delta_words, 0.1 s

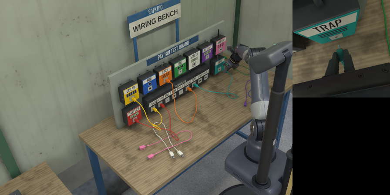R 434 1178 1877, -31 86 40, 78 -1 63, 14. Base. Camera 1242, -5 58 81, 100 8 0

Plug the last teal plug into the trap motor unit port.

R left 1 away 1 close 14 B500500500
